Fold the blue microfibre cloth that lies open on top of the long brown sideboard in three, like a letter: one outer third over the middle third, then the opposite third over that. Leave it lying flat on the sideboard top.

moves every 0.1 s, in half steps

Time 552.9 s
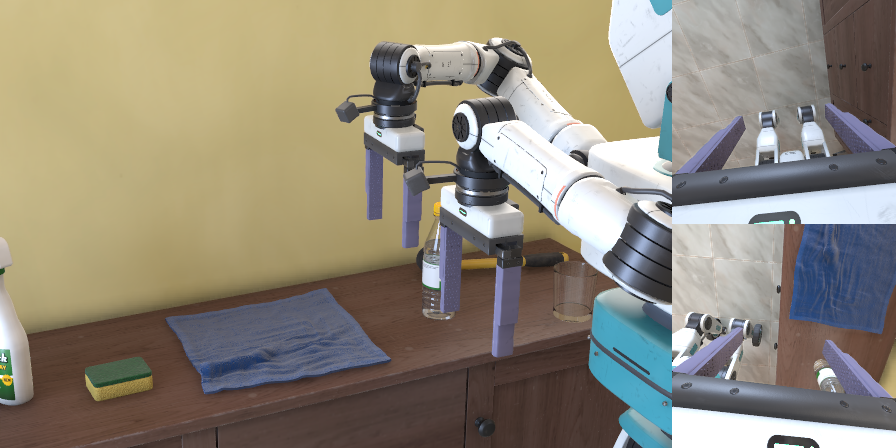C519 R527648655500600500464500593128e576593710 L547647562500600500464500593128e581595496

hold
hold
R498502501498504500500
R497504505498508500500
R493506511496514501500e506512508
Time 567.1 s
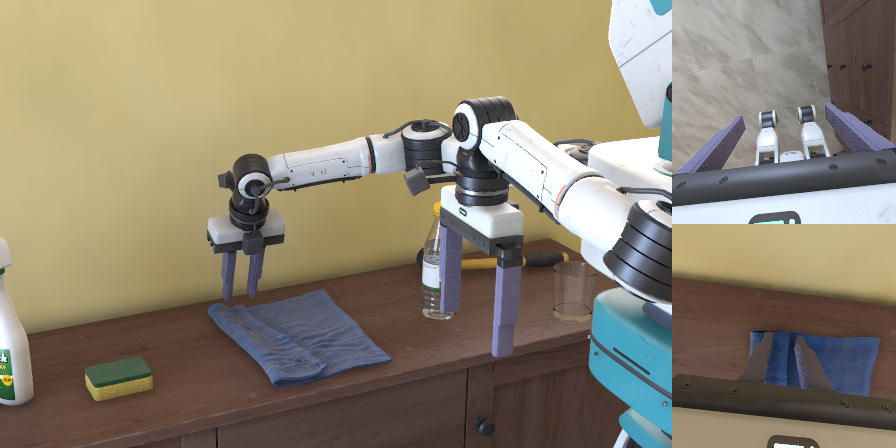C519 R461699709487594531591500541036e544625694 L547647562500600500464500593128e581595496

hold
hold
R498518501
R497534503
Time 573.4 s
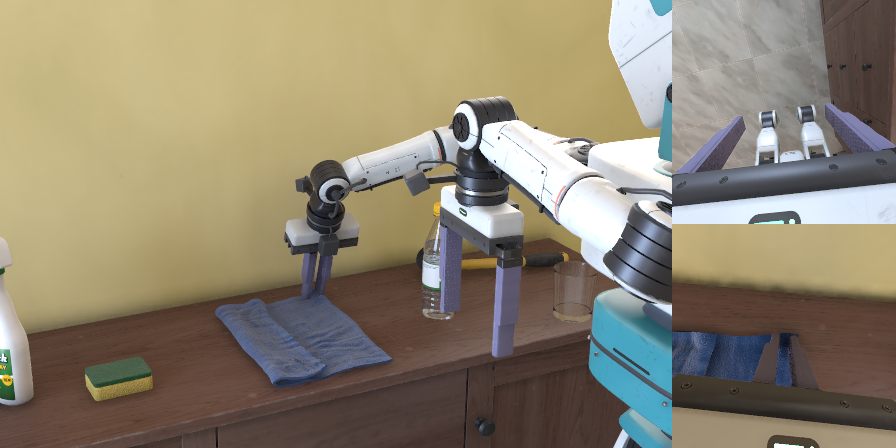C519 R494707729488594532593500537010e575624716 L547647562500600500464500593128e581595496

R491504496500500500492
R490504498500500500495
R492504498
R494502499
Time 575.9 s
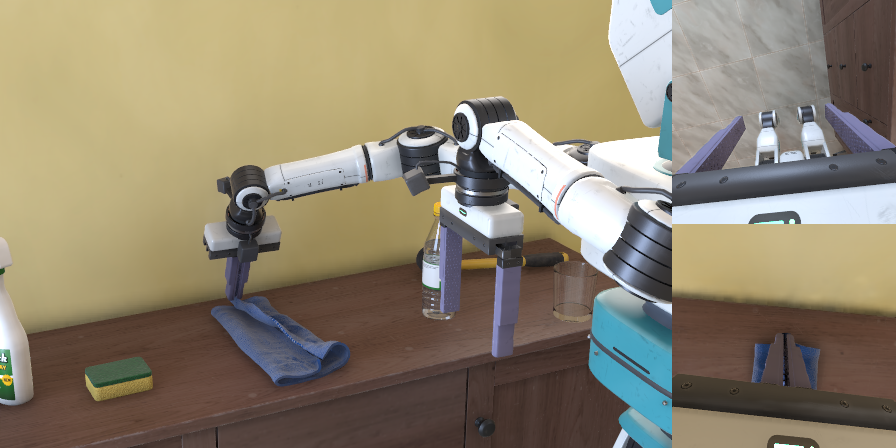C519 R458701715484590540593500538004e543627693 L547647562500600500464500593128e581595496

R512502495
hold
hold
hold
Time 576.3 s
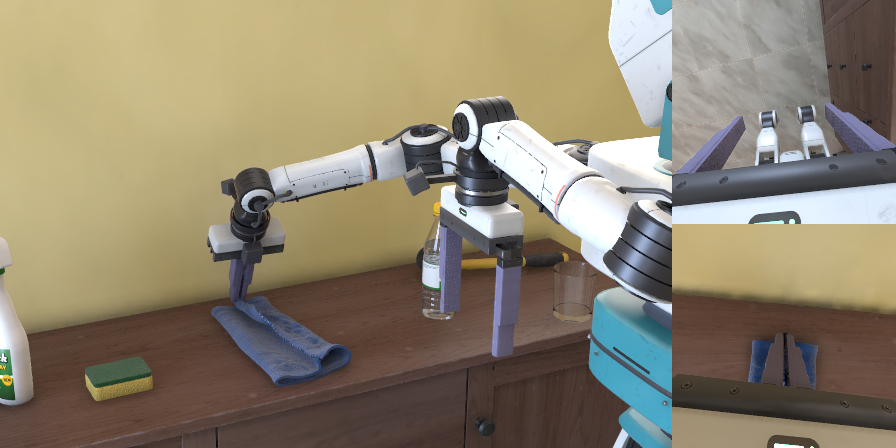C519 R459702715484590540593500538004e544627694 L547647562500600500464500593128e581595496

R498500500500500500515
hold
hold
hold
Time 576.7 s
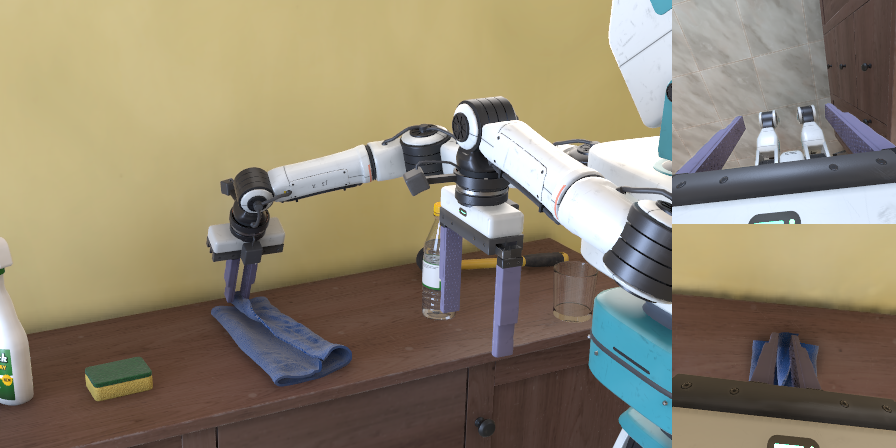C519 R459702715484590540593500538019e544627694 L547647562500600500464500593128e581595496

R498502500500500500518
R497504497
R495506497
R486504497
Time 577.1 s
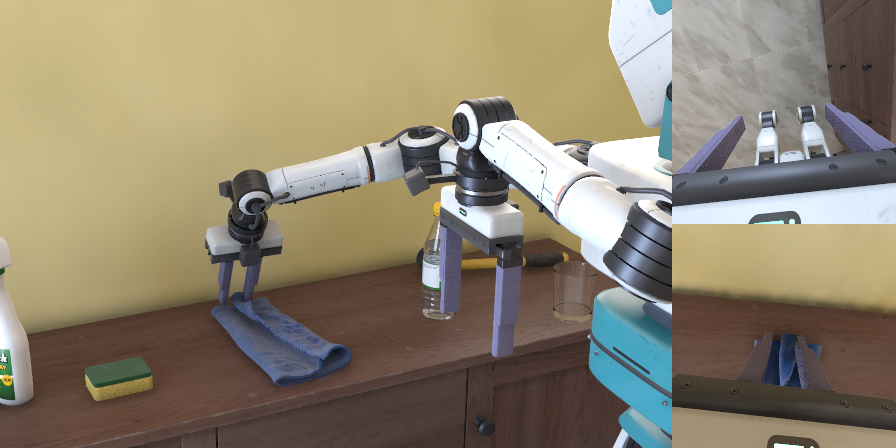C519 R458702714484590540593500538037e543627693 L547647562500600500464500593128e581595496

R477498494
R462490480
R459480467
R489470446492500498500
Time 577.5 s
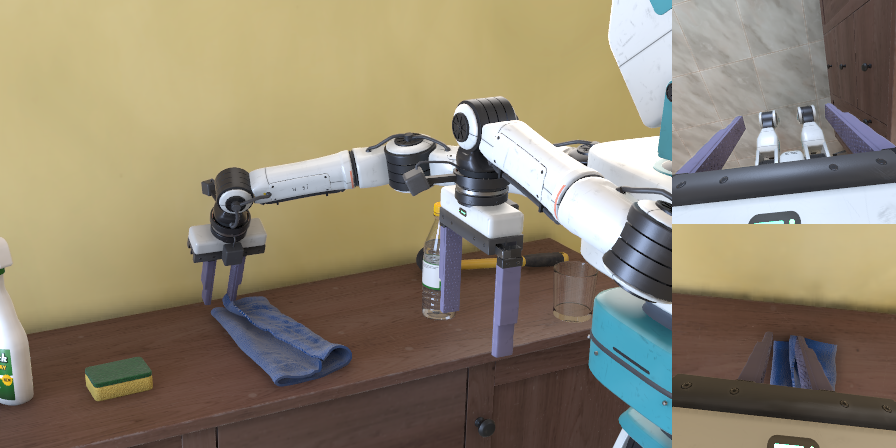C519 R451700709484591539593500538037e536628684 L547647562500600500465500593128e581595496

R530462431485500494500
R558466426480500491500
R568478424478500490500
R573488423478500490500
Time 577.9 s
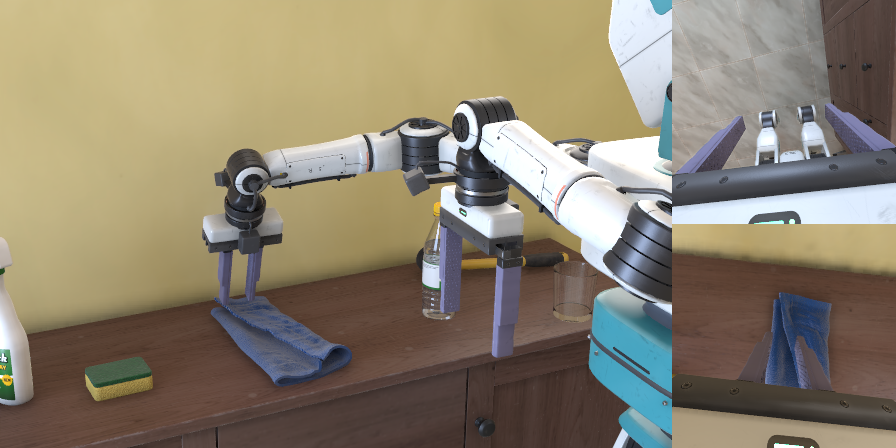C519 R463693692489596526593501538037e542624692 L547647562500600500464500593128e581595496

R577492424478500490500
R579496425478500490500
R579502425478500490500
R579508425478500488500
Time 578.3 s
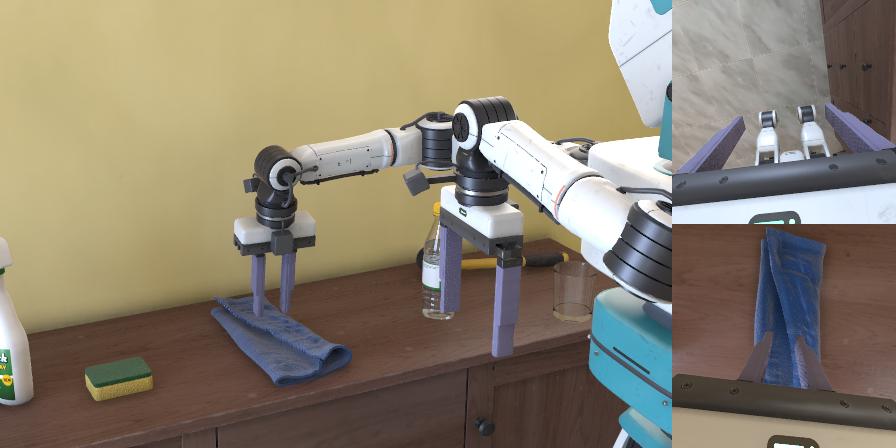C519 R479693676495599510592501538037e550623700 L547647562500600500464500593128e581595496

R576510426478500488500
R568514433484502492500
R556516442489502495500
R539516460495500497500
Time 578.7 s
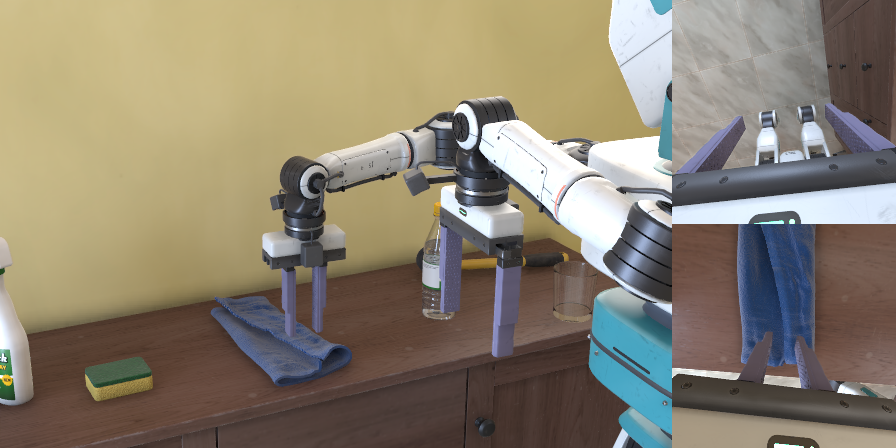C519 R492696662499600500593501538037e554624704 L547647562500600500464500593128e581595496

R522512477
R511506490
R505502497
hold
hold
